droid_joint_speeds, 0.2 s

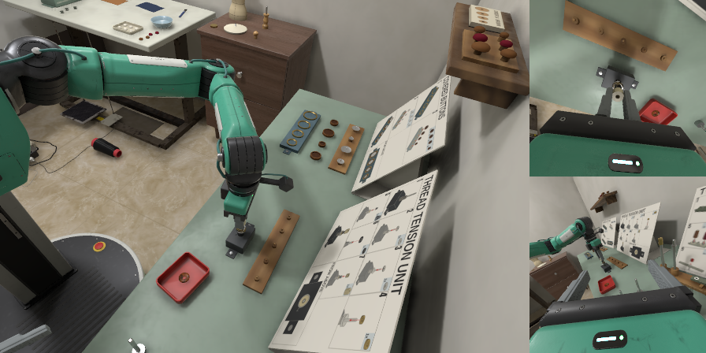R joints 43 47 -52 117 -74 24 -32, 551 -38 207, 30 95 -7, 94 -30 -17, 110. L joints 57 64 -56 110 -102 98 63, 529 378 93, 0 0 -100, 38 -93 0, 20. Torso joints 537. Camera 795 40 695, -37 59 -72, 79 60 8

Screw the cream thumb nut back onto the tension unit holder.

[0.00, 0.00, 0.00, 0.00, 0.00, 0.00, 0.00, 0.00, 0.09, 0.01, -0.11, -0.01, 0.03, -0.03, -2.01, 1.00, 0.000]
